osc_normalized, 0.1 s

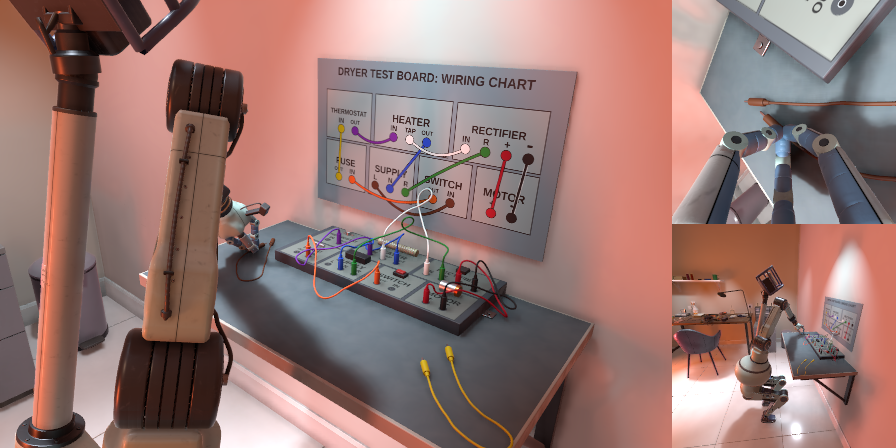R 440 390 18, 58 5 -81, -81 -9 -58, 0, tips 0 -9 146, 6 2 147, -7 3 147. Base. Camera -260 -480 505, 71 61 -36, 65 -76 1

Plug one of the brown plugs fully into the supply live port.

[0.000, 0.000, 0.000, 0.000, 0.000, 0.000, 0.98, 0.000, -0.034, 0.006, 0.047, 0.025, 0.009, -0.041, 0.025, 0.009, 0.000, 0.000, 0.000]
